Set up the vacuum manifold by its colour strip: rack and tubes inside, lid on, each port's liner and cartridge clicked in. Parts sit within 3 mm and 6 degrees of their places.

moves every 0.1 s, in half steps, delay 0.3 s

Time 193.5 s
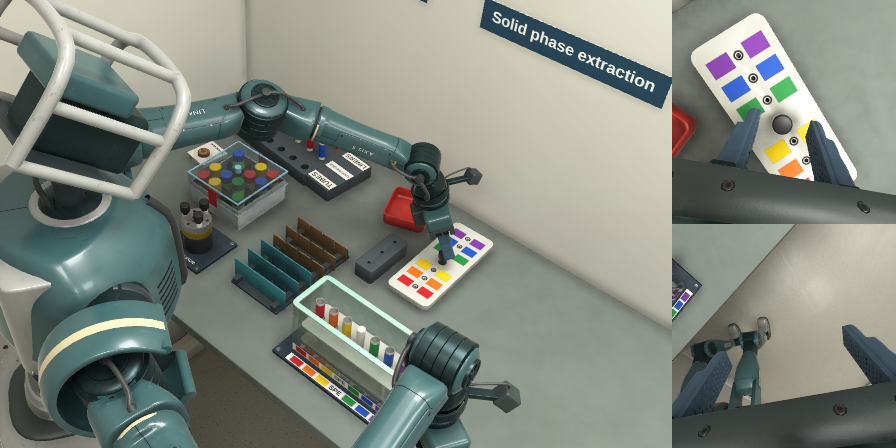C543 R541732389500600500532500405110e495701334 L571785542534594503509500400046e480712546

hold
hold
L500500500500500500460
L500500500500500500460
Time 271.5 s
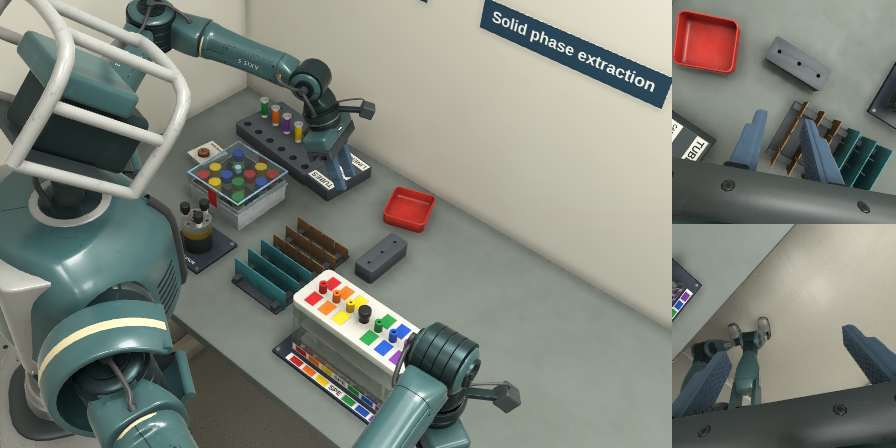C543 R541732389500600500532500405110e495701334 L519759558533593487462500408034e428695582

L472512608504502505500
L472512608504502505500e497502500
L474512609502500504500
L472512608502500504500
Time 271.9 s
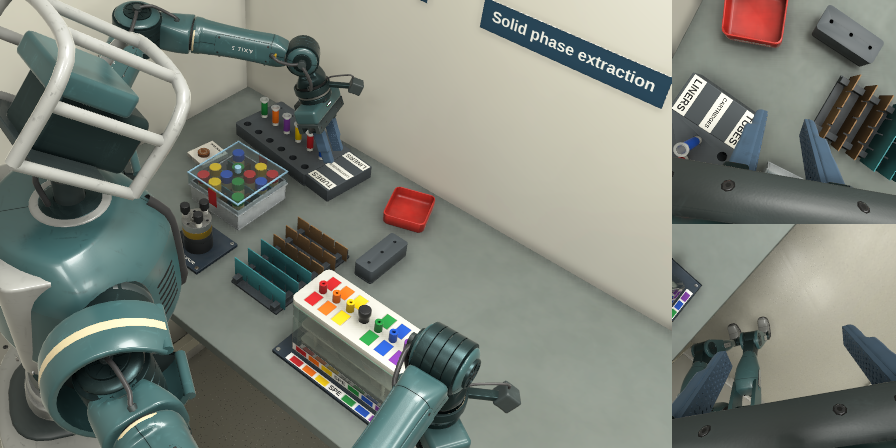C543 R541732389500600500532500405110e495701334 L513761581530595487461500408034e422699583

L472516608504502505500
L475526597504502505500
L480538584502500504500
L486544554500500503500
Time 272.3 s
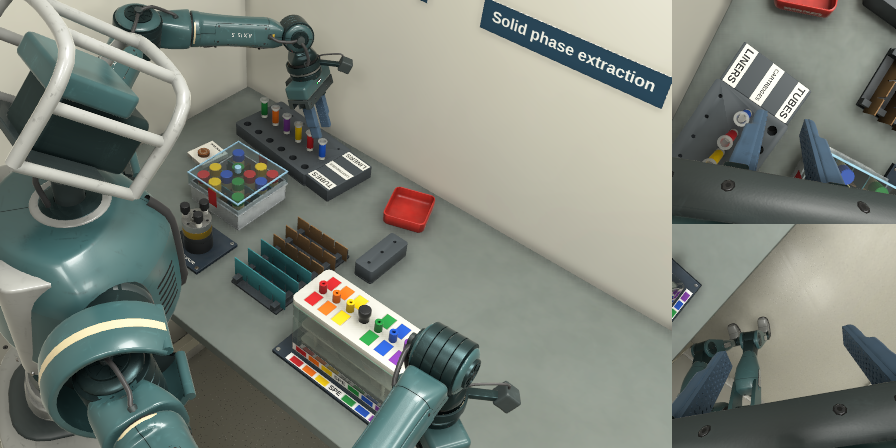C543 R541732389500600500532500405110e495701334 L505764607526596488460500408034e424701583

L495538524
L500522507
hold
L500502500
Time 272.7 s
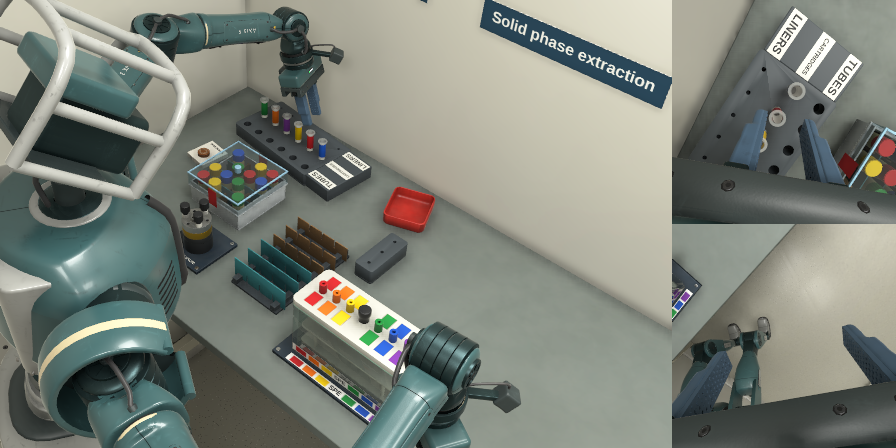C543 R541732389500600500532500405110e495701334 L501771621524596489459499409034e431705582

hold
L500502500
L501510498
L501520498
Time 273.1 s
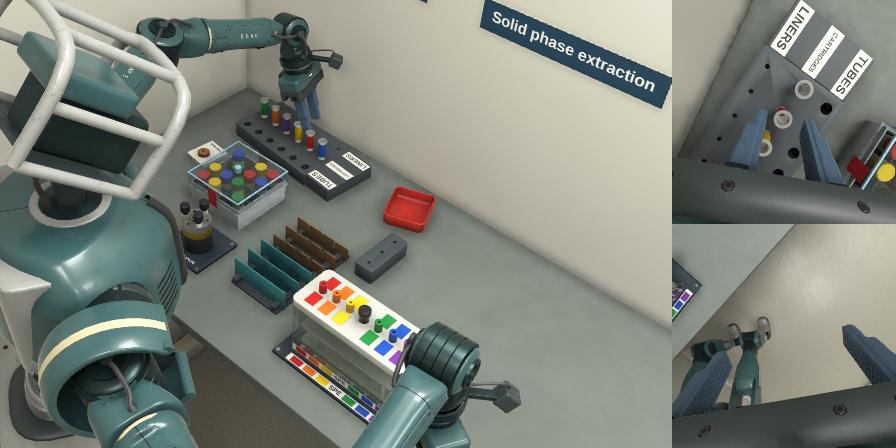C543 R541732389500600500532500405110e495701334 L501773622524597489459500409034e431706582

L501530498
L503536500
L501534498
L500526500
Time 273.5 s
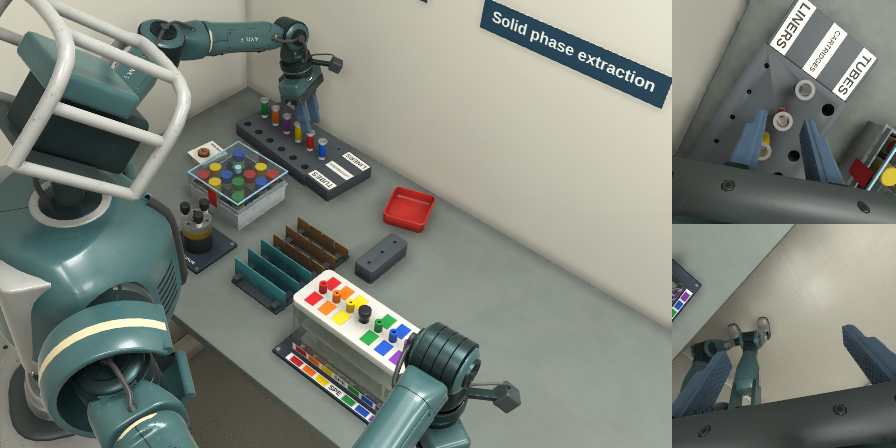C543 R541732389500600500532500405110e495701334 L501776622524597489459500409034e431706582

L500512500
hold
hold
L500500500500500500466
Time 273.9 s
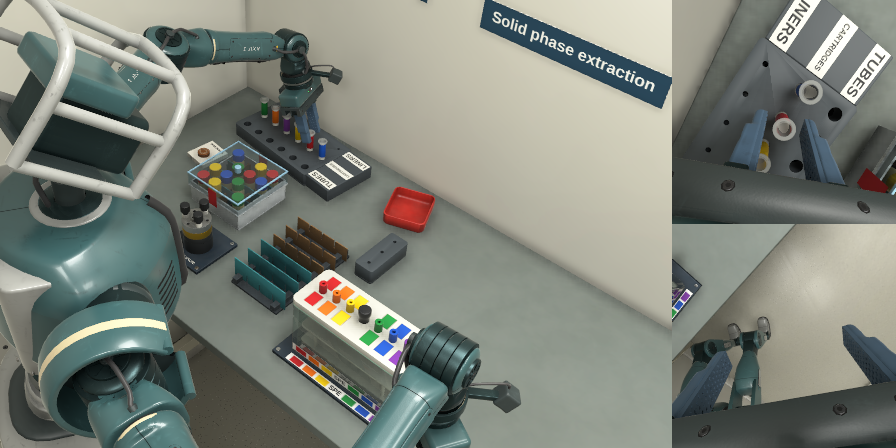C543 R541732389500600500532500405110e495701334 L502782622524597489459500409034e433709581

hold
hold
hold
hold
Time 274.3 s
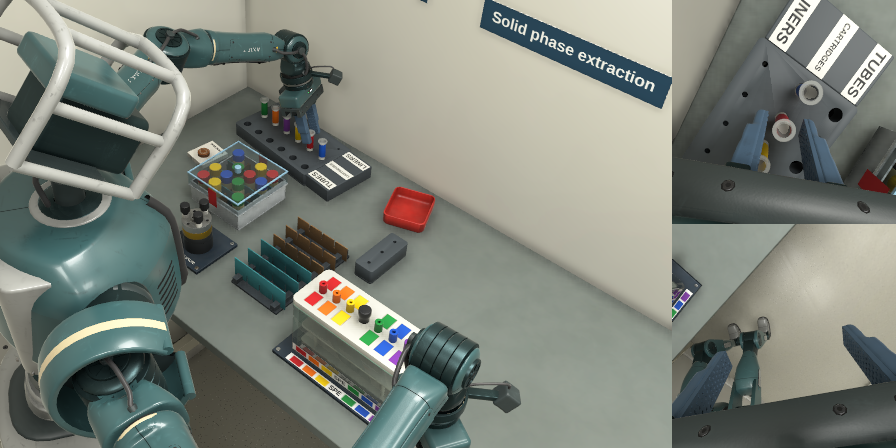C543 R541732389500600500532500405110e495701334 L502782622524597489459500409027e433710581

hold
L500498500
L500484500
L500464500
L500434500
L501410498e484456501
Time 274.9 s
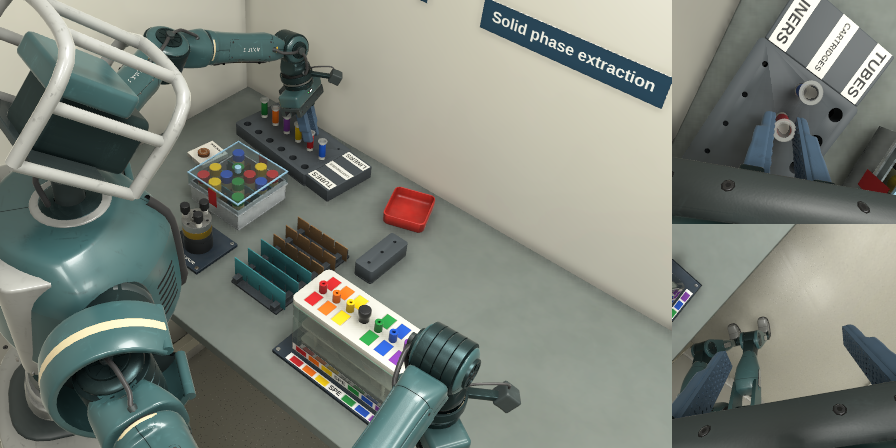C543 R541732389500600500532500405110e495701334 L502782622524597489459500409018e433710581

L502396484
L503400465
L505422437502504501500
L508446413502508501500
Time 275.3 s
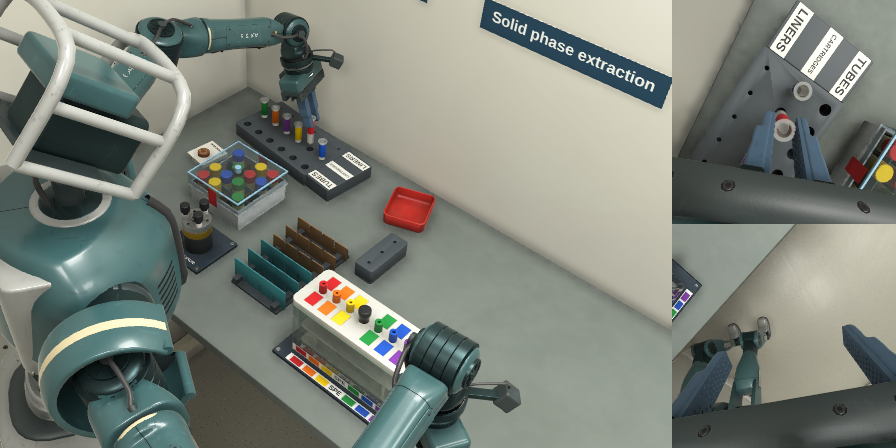C543 R541731389500600500532500405110e495701334 L502767621524596489459500409018e429701582

L510466397500508500500
L512478390498506499500
L512486390497508500500
L512486390499508502500
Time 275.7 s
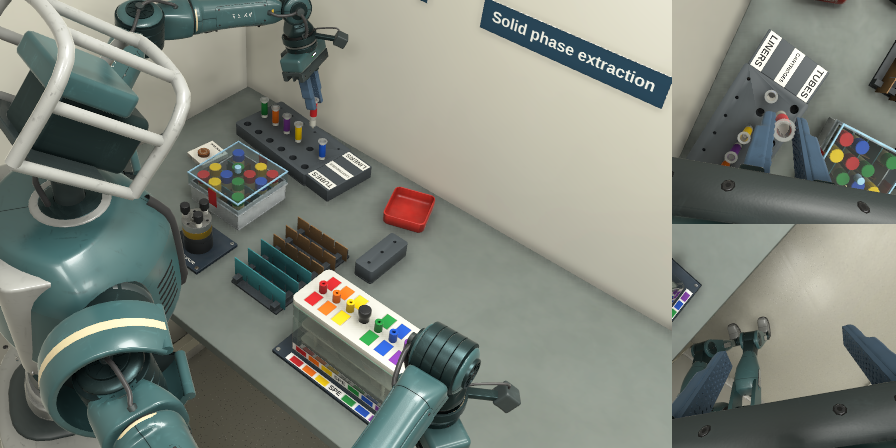C543 R541732389500600500532500405110e495701334 L503753609523597490457501410018e423697583

L513486389500508500500e507484497
L512486390500508500500
L512484390498508499500
L512486390498508499500
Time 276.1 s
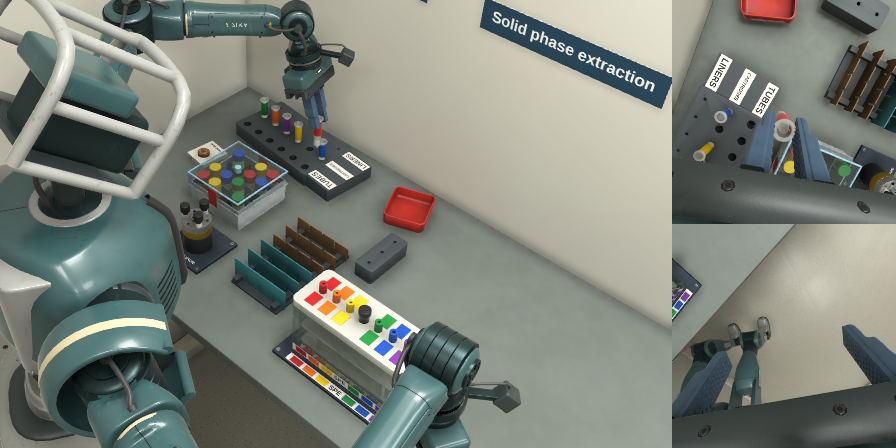C543 R541732389500600500532500405110e495701334 L506749586523597488452500412018e419696583

L512486390499508502500
L512486390499506502500e541472487
L510486389500506500500
L510484389498508499500
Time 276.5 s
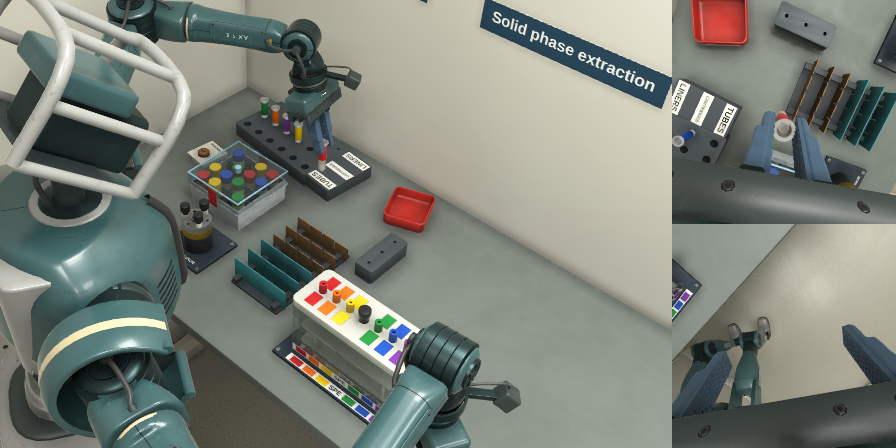C543 R541732389500600500532500405110e495701334 L509746563522597487447501415018e423693582

L513484389498508499500
L513486389497508500500
L512486390500508500500e563470467
L511486392500508500500e563466459
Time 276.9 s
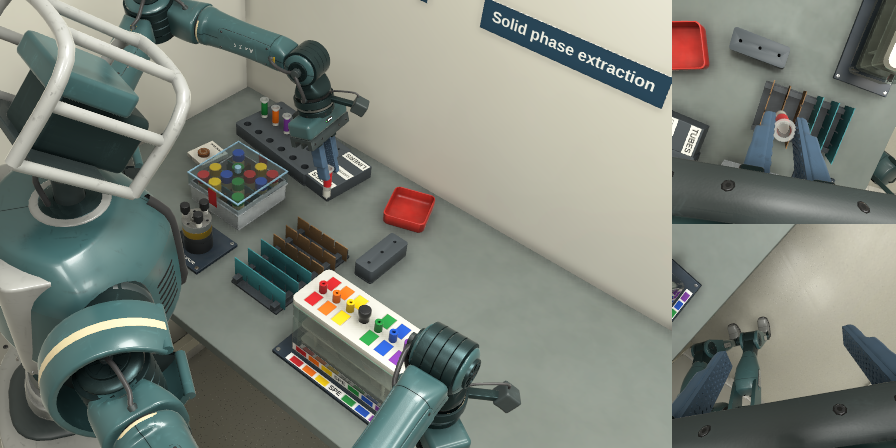C543 R541732389500600500532500405110e495701334 L512743540521597486443501418018e432687579

L510484389498508499500e564468455
L507486390497508500500e562470451
L497494394e558476450
L483504407500504500500
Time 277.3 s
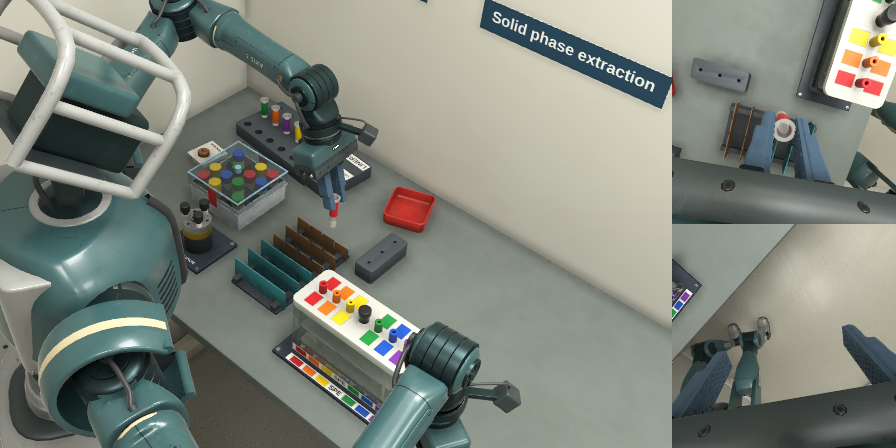C543 R541732389500600500532500405110e495701334 L515740517520597485439501421018e445681572

L475510428
L477510457
L487506481
hold
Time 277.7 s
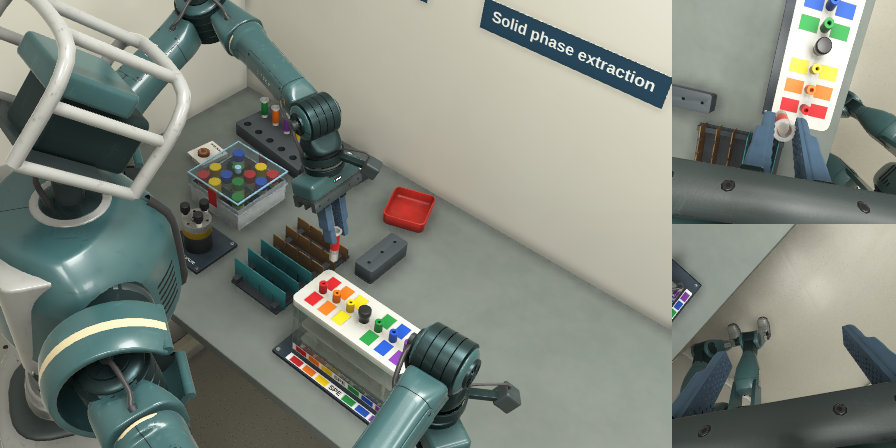C543 R541732388500600500532500405110e495701334 L514739493519597484435500424018e459675561

hold
hold
L500506500
L498514499502500501500
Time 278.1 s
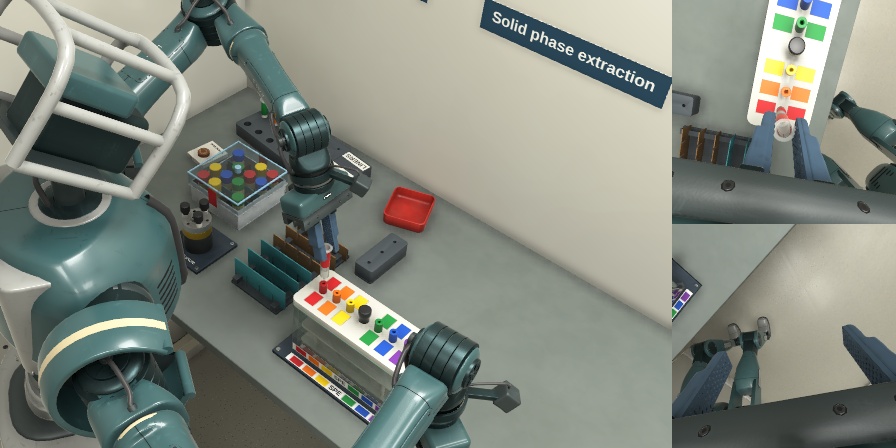C543 R541732389500600500532500405110e495701334 L512740489520597483435500424018e460675560

L498520499
L500522500
L500520500
L500524500
L500526500
